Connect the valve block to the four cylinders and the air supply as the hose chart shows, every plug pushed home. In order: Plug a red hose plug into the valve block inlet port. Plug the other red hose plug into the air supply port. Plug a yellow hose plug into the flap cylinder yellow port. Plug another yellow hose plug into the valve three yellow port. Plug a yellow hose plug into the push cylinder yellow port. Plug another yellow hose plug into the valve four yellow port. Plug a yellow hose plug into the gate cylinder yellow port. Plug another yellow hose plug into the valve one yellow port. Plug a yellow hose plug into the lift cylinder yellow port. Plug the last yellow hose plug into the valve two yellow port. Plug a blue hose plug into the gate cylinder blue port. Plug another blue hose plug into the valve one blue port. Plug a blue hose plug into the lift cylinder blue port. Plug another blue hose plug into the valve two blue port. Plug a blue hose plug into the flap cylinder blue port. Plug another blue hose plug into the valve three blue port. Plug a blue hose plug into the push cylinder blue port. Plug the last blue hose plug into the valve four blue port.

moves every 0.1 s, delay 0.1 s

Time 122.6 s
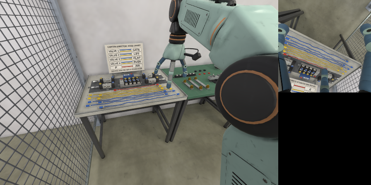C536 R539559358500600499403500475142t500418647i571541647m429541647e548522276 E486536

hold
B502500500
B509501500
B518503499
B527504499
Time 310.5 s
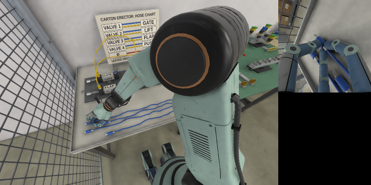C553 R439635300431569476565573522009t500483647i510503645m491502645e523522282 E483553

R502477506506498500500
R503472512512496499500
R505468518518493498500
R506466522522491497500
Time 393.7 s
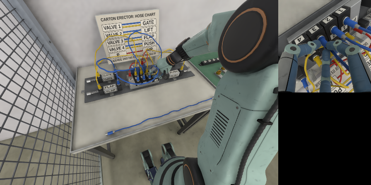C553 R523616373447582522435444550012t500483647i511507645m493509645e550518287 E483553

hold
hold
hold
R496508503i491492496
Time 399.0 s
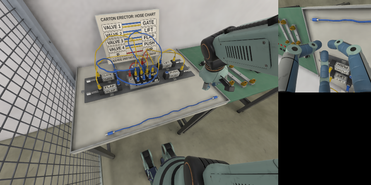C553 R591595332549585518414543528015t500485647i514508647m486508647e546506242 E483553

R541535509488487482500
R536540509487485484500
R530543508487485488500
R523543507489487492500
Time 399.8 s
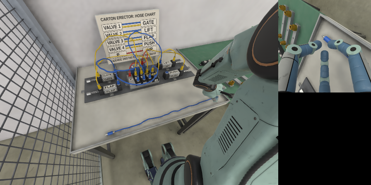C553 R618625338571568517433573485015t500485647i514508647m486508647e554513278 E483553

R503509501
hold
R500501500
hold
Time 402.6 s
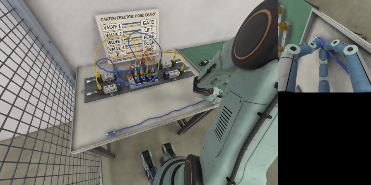C553 R622636340571568517434573484009t500483647i510502645m490502645e558519288 E483553

R500489500
R497482502502502501500
R494475504505504502500
R488468508509509504500
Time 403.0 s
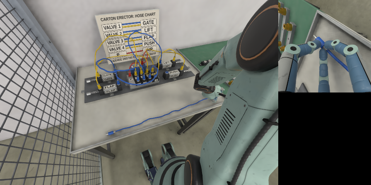C553 R621630341571569518433573487009t500483647i510502645m490502645e556517284 E483553

R482463512512513506500
R478462515514515510500
R476461517515517513500
R475464518513517516500
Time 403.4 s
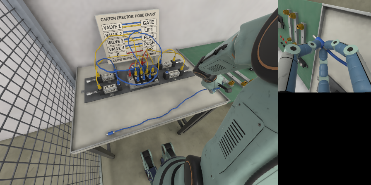C553 R613614346566573517425564514009t500483647i510502645m490502645e552512273 E483553

R474470519511515519500
R470478522510512522500
R468487523508510524500
R467493524506509526500
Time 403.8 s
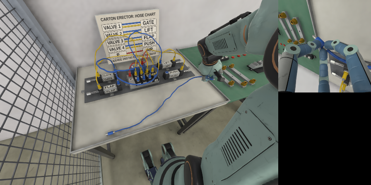C553 R599603355546587518416536539009t500483647i510502645m490502645e551510268 E483553

R467497525505507527500
R466498525506505528500
R467499524506505528500
R468499523506504528500
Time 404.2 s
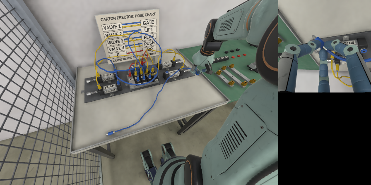C553 R583601365511597523413498550009t500483647i510502645m490503645e552511272 E483553

R469500522506503527500
R469500522506503527500
R469500522507503528500
R470502521507503527500
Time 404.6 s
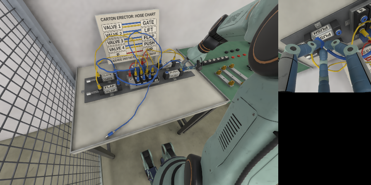C553 R568600376475591531424461553009t500483647i510502645m490503645e555513278 E483553

R473504520507503525500
R477509517505502520500
R482514513504502514500
R488516509502501508500
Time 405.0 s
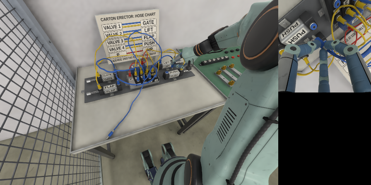C553 R556602384449576540443435551009t500483647i510502645m490503645e558517285 E483553

R493514505
R497508502
R499503500
hold
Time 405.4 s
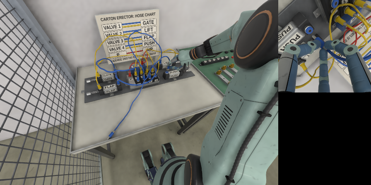C553 R553606386446573541447432550009t500483647i510502645m490503645e559519288 E483553

hold
hold
hold
R500503499501500502500
R501505499502500503500
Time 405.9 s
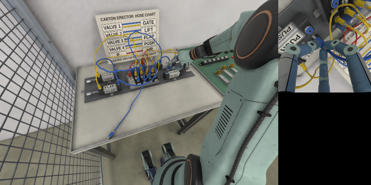C553 R553607386446573541447432550009t500483647i510502645m490503645e559519289 E483553

R501506499503500504500
R501506499503500504500
R501506499502500503500
R500506499501500502500
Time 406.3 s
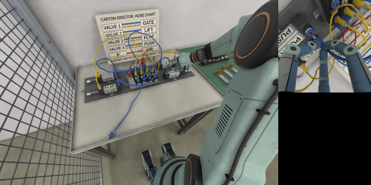C553 R553609386442568544450427548009t500483647i510502645m490503645e560520290 E483553

R500506500
R500505500
R500505500
R501506499
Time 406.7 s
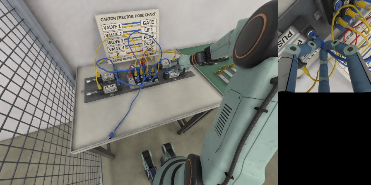C553 R553611385441567545452426547009t500483647i510502645m490503645e561521291 E483553

R501506499
R501506499
R501507499
R501507500
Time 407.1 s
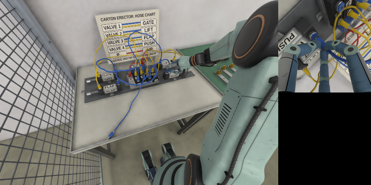C553 R553613385441567545452426547010t500483647i510504645m490505646e561521292 E483553

R500505500
hold
R499503500
hold
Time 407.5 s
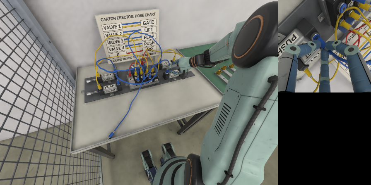C553 R554614385441567545452426547010t500483647i510505646m490506646e562521292 E483553

hold
R500506500
R501510500
R502512499
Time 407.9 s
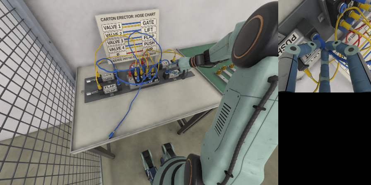C553 R554615385441567545452426546011t500483647i510505646m491507646e562522293 E483553

R501514499i489494494m510493494
R501516499i488493494
R501517499
R501514499
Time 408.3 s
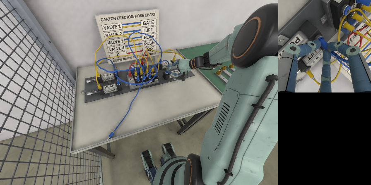C553 R555617385440566545452425546016t500483647i510511646m491512646e563523294 E483553

hold
hold
R498504502
R496497503
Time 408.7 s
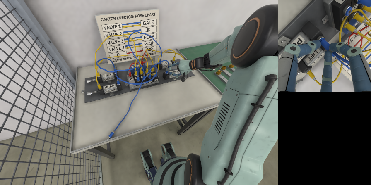C553 R555618385440566546453425546019t500482647i510514647m491515646e563523295 E483553

R495491504
R497488503i489494494m510492494
R499490501i491499496m510499495
Ri493500497m508502497
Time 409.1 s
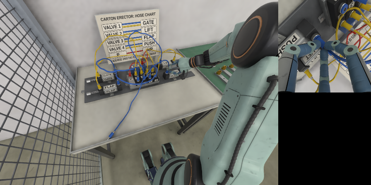C553 R554614385441567545452426547007t500482647i508502645m492503644e562522292 E483553

Ri491498496m509502497
Ri490497495m509501496
R500499500t500502500i506506502m493505502
R501498499i508507502m492505503
